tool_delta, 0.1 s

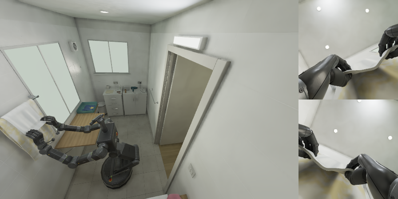R -1087 832 763, -68 -60 -42, 61 -78 12, 0, tips 16 47 122, 21 60 126, 4 58 125, -13 53 122, -28 55 109. L -1060 830 618, -79 -60 15, -61 78 -12, 0, tips 17 -45 122, 22 -57 125, 3 -55 124, -12 -53 122, -28 -54 109. Base. Camera 1398, 3 54 84, 100 -6 0

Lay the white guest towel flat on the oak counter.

R501505496502500501500t502523488i499481493m501494497r500501500l500500500 L502496495499500500500t503477488i498517493m501505498r500500500l500500500 B500500500
